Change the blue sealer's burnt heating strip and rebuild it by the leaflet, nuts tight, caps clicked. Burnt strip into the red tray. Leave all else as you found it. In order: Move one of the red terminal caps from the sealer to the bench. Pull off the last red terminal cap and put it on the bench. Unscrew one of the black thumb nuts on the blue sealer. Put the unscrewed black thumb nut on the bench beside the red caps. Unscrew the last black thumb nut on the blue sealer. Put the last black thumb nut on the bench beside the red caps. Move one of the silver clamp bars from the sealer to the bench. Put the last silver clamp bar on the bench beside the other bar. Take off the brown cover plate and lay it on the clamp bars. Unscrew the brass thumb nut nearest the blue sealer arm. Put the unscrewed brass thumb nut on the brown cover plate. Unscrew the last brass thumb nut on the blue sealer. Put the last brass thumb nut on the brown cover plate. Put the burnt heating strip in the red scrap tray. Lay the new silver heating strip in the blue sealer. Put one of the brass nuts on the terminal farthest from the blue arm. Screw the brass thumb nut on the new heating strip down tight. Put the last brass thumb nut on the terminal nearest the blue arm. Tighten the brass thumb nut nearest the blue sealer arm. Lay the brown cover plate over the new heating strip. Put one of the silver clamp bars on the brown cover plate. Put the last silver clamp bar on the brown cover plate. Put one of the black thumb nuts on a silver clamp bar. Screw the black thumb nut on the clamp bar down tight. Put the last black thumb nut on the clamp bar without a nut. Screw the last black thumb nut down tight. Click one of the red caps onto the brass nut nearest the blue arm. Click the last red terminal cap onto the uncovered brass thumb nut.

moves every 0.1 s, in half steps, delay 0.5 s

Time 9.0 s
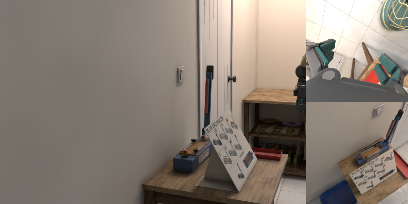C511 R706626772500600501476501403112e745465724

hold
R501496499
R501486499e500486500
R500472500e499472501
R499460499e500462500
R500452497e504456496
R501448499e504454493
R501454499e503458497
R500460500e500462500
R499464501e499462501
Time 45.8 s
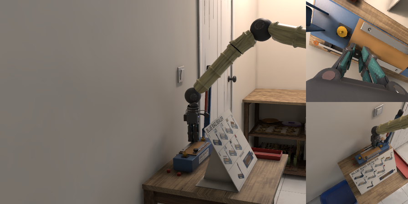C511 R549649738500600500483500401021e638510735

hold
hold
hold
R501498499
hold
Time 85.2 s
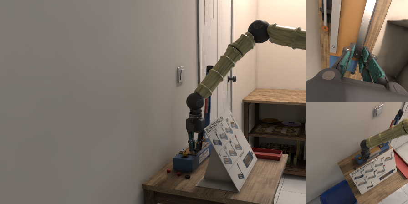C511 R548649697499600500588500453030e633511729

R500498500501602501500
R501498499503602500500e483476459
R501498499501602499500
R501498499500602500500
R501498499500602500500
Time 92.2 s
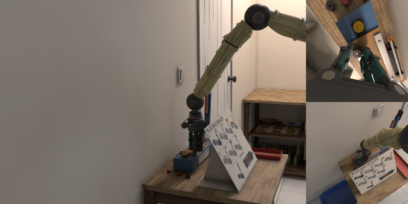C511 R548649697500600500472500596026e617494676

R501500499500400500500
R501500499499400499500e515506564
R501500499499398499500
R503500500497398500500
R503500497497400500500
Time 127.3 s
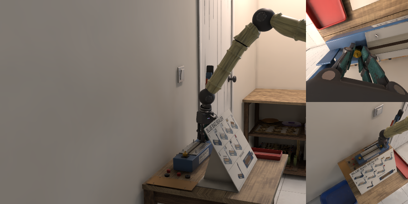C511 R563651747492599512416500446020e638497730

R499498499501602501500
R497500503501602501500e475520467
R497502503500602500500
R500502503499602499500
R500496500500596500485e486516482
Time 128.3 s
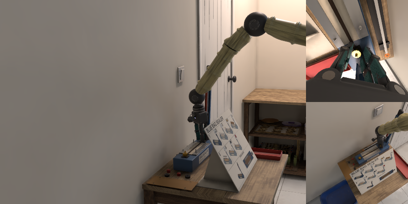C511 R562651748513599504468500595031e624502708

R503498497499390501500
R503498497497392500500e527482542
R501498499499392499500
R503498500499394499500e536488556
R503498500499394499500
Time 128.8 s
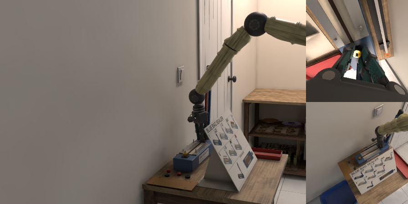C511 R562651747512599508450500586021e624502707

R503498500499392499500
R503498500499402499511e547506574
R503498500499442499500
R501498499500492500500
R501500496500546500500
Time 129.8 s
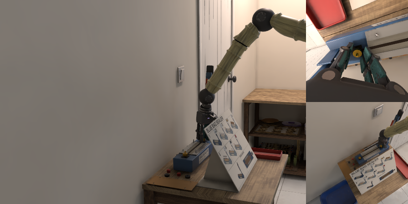C511 R563651747493599512412499452032e638497730

R499500501501602499500e476526470
R497502503500602500500
R499502507500602500500
R500502506500594500485e488516484
R500498500500566500500
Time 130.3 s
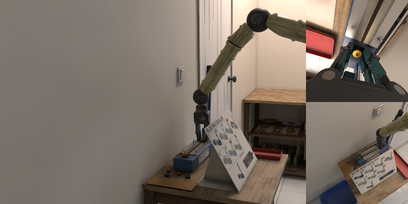C511 R563651747506599512410500544032e629497714

R501494496500528500500
R501494499501468501500
R501494496501416501500e512486516
R501494496500396500495
R503494497500390500500
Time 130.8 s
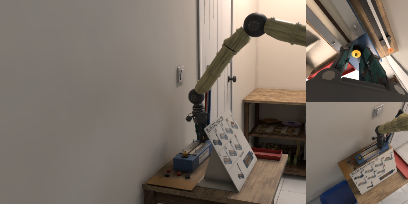C511 R562651748514599502482501598026e623502707

R503496497499392499500e526480539
R503496497499390499500
R504496498497390500500
R504496498497392500500
R503496500499392499500e545498572
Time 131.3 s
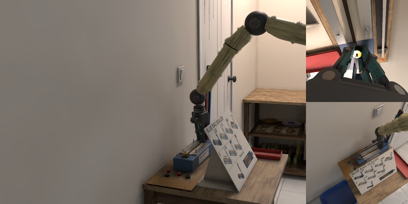C511 R562651747510599510434500575021e624501709

R503496500499400499500
R503496500499440499500
R501496499500480500500
hold
hold
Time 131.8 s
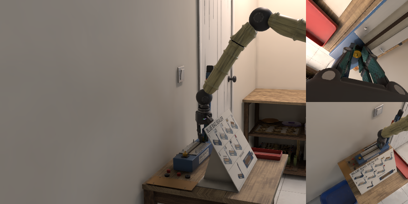C511 R563651747497599514402500478021e632496720

R503496497500500500500
hold
hold
hold
R504496498500506500511
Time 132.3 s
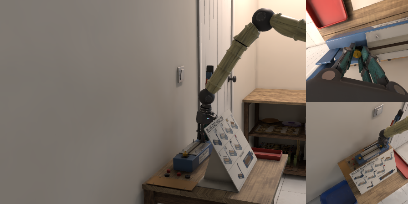C511 R563651747492599511417500444021e639497730

R503496500500516500500
R501498499501548501500
R500500497503584500500
R498498496501600499500e461508444
R498496496500602500500
R500496500500602500500
R499498501500600500500
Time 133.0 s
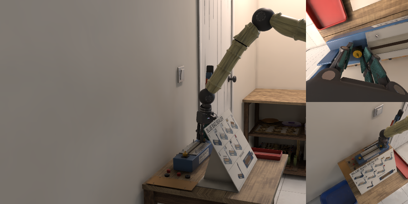C511 R563651747493599512414500448032e638496729

R497502503500600500500e477520469
R497502503500600500500
R500500503501602499500e485518478
R500496500501596499484
R501496499500568500500
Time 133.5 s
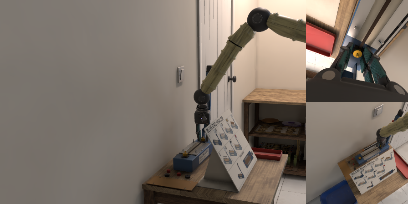C511 R563650747505599513407500536032e628497714

hold
R503498497501468501500
R503498500501418501500
R503498500500396500500e517482523
R503498497500392500500
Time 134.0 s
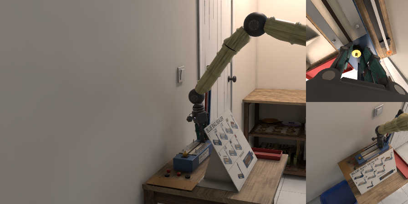C511 R563651748514599503476500597032e623502706

R504498498500392500500
R504500498499392499500e530484548
R504500498499394499500
R506500500499394499500
R506500500499392499500e547498574
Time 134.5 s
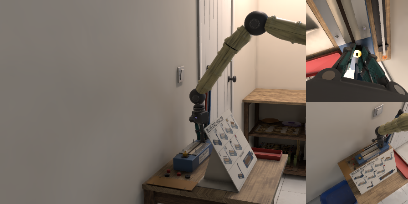C511 R562651747511599509441500581020e624500708

R506500500499402499511
R504500501499442499500
R503500500499494499500
R498498496500546497500
R500496494501584499500e464500447
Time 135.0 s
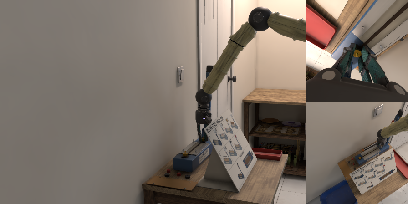C511 R563651747498599515401499489020e632496719

R500494494500600500500
R501494496500602500500
R500494494501600499500
R498498496503602500500e471524464
R497500497501602501500
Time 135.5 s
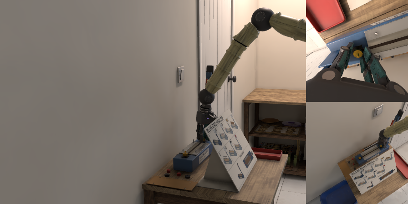C511 R563651748494599513408500460031e636496726

R499502501500600500500
R498502506500600500500
R499504507500594500485e488520487
R502502504500568500500
R503496500500530500500
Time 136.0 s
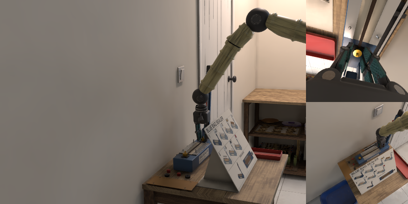C511 R563650747507599512415500553031e627497711

R503494500500468500500
R501494499500416500500
R503494497500394500500e517480523
R504494498500390500500
R504496498497390500500
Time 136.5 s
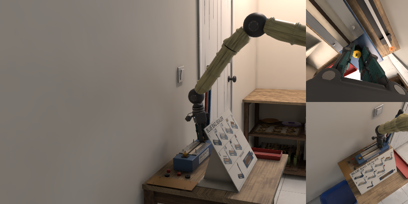C511 R562651747514599502486500599021e623503706

R504496498499392499500e531482549
R506496500499392499500
R506496500499392499500
R506496500499392499500e545496570
R506496500499400499511
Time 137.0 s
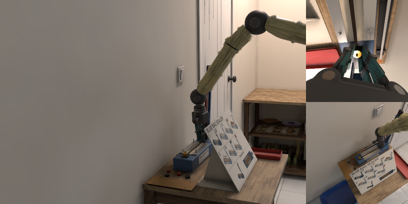C511 R563651747509599511425499567021e625499709

R506496500499442499500
R503496500501492499500
R498498496501544499500
R498498493500584500500e464502450
R501494493500600500500
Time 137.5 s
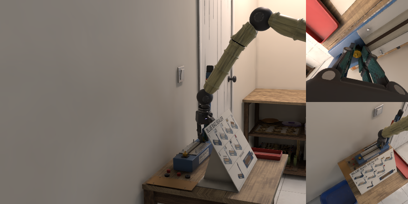C511 R563651747495599514405500470021e635496724

R501494496500602500500
R500496494501602499500e468522458
R500498497501602499500
R497500497500600500500
R497502503500600500500e480528477
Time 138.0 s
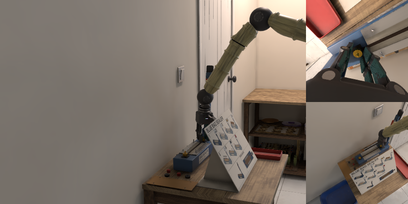C511 R563651748497599513403500477032e634495722

R498502506500600500500
R501504508500596500485e488518487
R500500503501568499500
R501496499500528500500
R501494499501468501500
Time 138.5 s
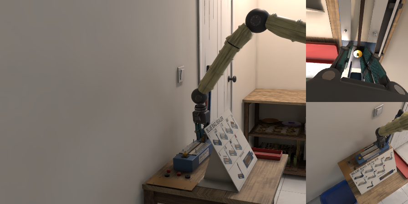C511 R563650746510599510427500569032e625499709

R503494497501416501500e512486516
R503494497500394500494
R504494498500390500500
R504494498499388499500e526478539
R504496498499390499500
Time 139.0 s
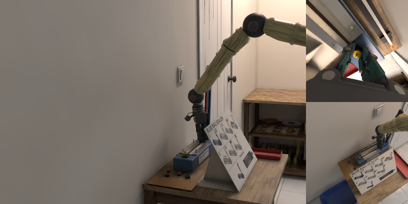C511 R562651747514599501489501599021e622503705

R506496500499390499500
R506496500499388499500e542488564
R506496500499390499500
R506496500499398499500
R506496500499436499500
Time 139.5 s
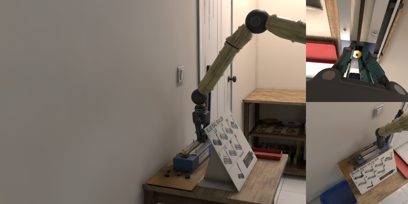C511 R563651747507599513414500551021e626498711

hold
hold
hold
R503496497500500500500
hold
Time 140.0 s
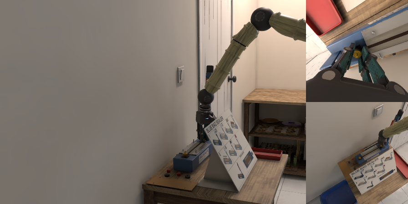C511 R563651747493599512412500453021e637496727

hold
hold
R504496498501502501511
R503496497503510500500
R503496497501544499500
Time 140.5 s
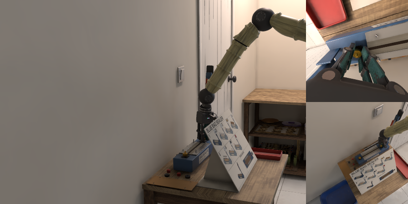C511 R563651747492599511416500446021e639496730

R499498499500582500500
R499498499500598500500e461506441
R497498497501600499500
R499496499501600499500e469514454
R497498500500600500500
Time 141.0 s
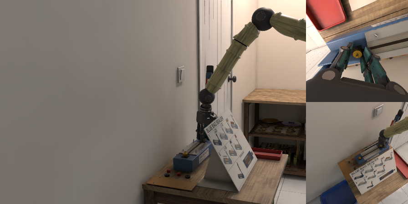C511 R563651747493599512412500453032e637496728

R499500501500602500500
R500498500501602499500e478518467
R500496497503602500500
R500498500501596501485
R501498501500566500500
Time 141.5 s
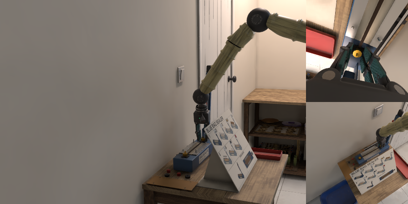C511 R563650747506599512410500544032e628497713

R503498503500528500500
R503498500500468500500e508494512
R501498499500416500500
R504498498500396500496
R503498497500390500500e522478533
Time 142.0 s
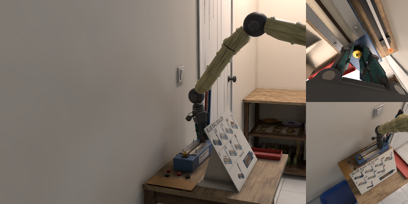C511 R562651747514599503482500598021e622502704

R504498498499392499500
R504500498497394500500
R504500498499392499500
R506500500499392499500e539492564
R506500500497392497500
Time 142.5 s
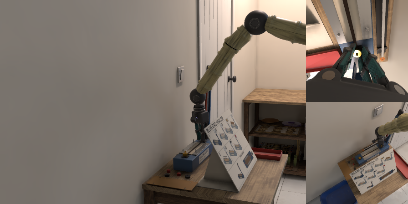C511 R563651747510599510433499574020e624500706

R506500500497402497511
R504500498499442499500
R504500498500492500500
R500498497501544499500e481500473
R498496496501584499500
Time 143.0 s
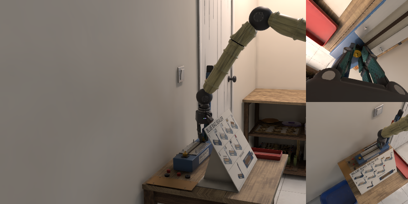C511 R563650747496599514402499479020e632495719

R500494494500600500500
R500494494500602500500e466514451
R500496494501600499500
R500498497501600499500e472526465
R499500499500600500500
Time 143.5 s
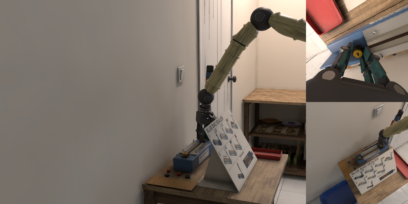C511 R563651748496599513405500468031e636495725

R497502503500600500500
R498504506500600500500e483524480
R498502506500596500485
R502498504500568500500
R503496500501528499500
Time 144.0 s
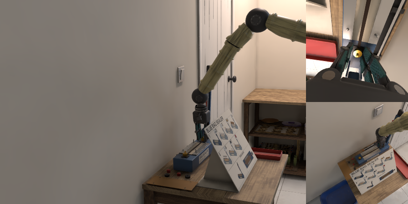C511 R563650746509599511421500561031e626497710

R503496500501468501500e505496510
R504496498501416501500
R504496498500394500493e519480527
R504496498500390500504
R504496498499390499500
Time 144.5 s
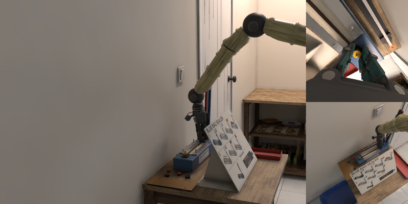C511 R562651747514599501489501599022e622503704

R506496500499392499500e531480546
R506496500499390499500
R506496500499390499500
R504498501499390499500e545496572
R504498501499400499510
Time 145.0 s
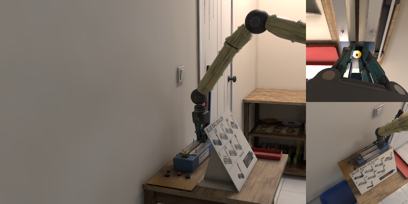C511 R562651747508599512419499559022e625499708

R504498501500442500509
R503498500500492500500
R498498496501544499500e481500473
R500496494501584499500
R499494492500600500500
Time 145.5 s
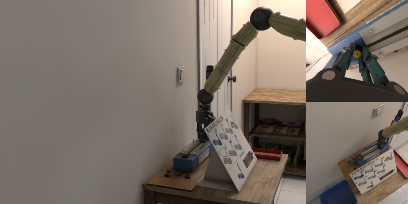C511 R563651747494599513408500461022e634496723

R500494494500600500500
R501494496501600499500e471520458
R498496496501602499500
R497500497500600500500
R497502503500600500500e480528477
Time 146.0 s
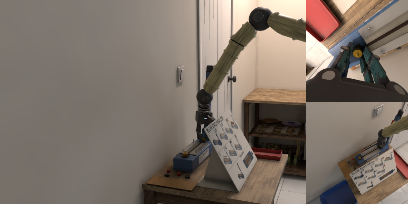C511 R563651748498599514401500488031e633495721

R499504507500600500500
R499504507500594500485e486520485
R500500503500566500500
R503496500500528500500
R503496500501468501500
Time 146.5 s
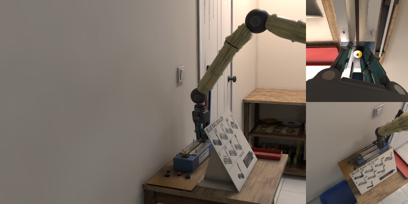C511 R563650746511599509435500576031e625498708

R503496497501416501500e511486515
R503496497500396500496
R504496498500390500500e522478533
R504496498499390499500
R504496498499390499500
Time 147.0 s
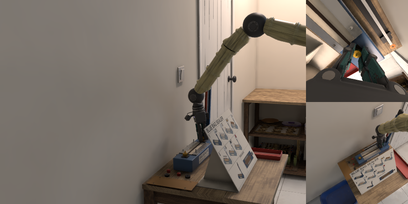C511 R562651747514599501485501599020e622503704

R504496498499390499500e534486555
R506496500499392499500
R506496500499392499500
R506498500499398499500e548502575
R504498498499438499500
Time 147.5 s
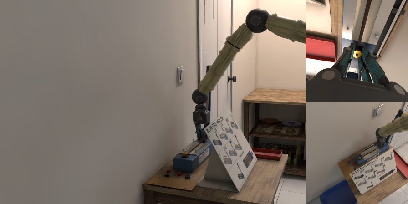C511 R563651747506599513409500541020e626498710

R504498498499480499500
R503498497501496499500
hold
hold
R504498498500504500511
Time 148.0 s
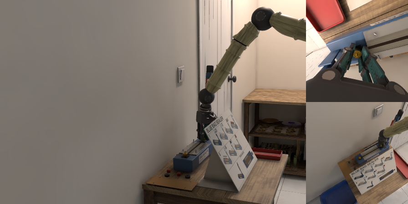C511 R563650747492599512415499448020e637496726

R503498500500514500500
R501498499500548500500
R497498497501582499500e463502446
R497498497501600499500
R499498499500602500500
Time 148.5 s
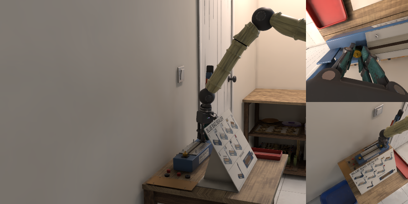C511 R563650747492599512416500445020e638496728

R500496500500602500500e469512451
R500498503501602499500
R496498499503600500500e475518462
R497498497501600501500
R501498499500600500500
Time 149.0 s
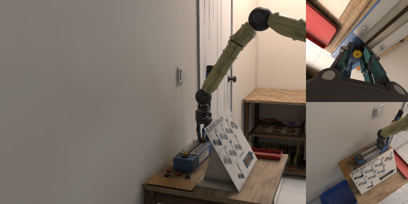C511 R563651747501599514400500507031e631496718

R501496501500594500485
R500498503500568500500
R501498501500530500500
R503500500500468500500e506494511
R501500499500416500500
